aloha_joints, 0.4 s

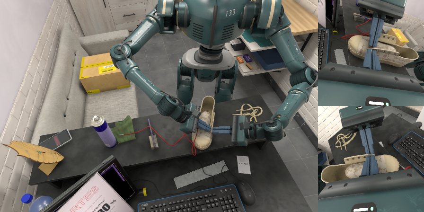R joints 82 30 -98 84 -52 44 -51, 503 17 68, -4 76 -65, 99 -7 -14, 1. L joints 53 34 -59 76 -59 67 -69, 504 51 57, -12 -90 -43, -99 6 15, 2. Torso joints 485. Base. Camera 951 -30 785, -59 -19 -79, -20 98 -9
[0.918, 0.594, -1.022, 1.326, -1.030, 1.163, -1.201, 0.02, 1.433, 0.527, -1.710, 1.458, -0.911, 0.762, -0.893, 0.01, 0.485, 0.000, 0.000, 0.000]

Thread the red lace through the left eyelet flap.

[0.917, 0.594, -1.022, 1.326, -1.030, 1.163, -1.202, 0.00, 1.433, 0.528, -1.710, 1.458, -0.911, 0.762, -0.893, 0.13, 0.485, 0.000, 0.000, 0.000]
